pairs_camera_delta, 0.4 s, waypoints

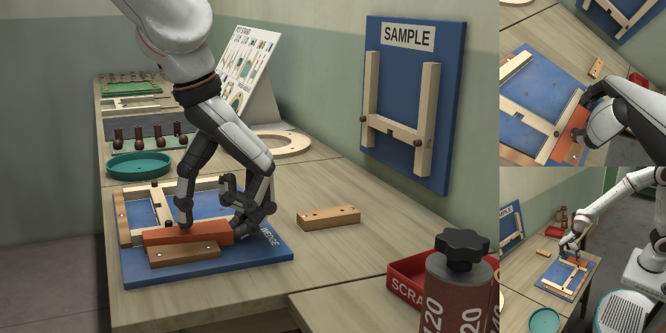R -57 81 751, -30 93 22, 91 20 36, 58, tips 21 28 177, 34 107 178, 9 107 178, -14 57 94, -30 56 85. Base. Camera 362, -2 -94 -33

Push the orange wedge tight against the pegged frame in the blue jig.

position x=-5 y=+3 z=-1 rotation rx=-0.4 ry=-0.2 rz=+0.9 grip=-16 thumb thumb_x=+0 thumb_y=+1 thumb_z=+0 index index_x=-1 index_y=-12 index_z=-1 middle middle_x=+0 middle_y=-11 middle_z=-2 ring ring_x=+0 ring_y=+0 ring_z=+0 little little_x=+0 little_y=+0 little_z=+0 | base forward=+0 left=+0 turn_left=+0.0
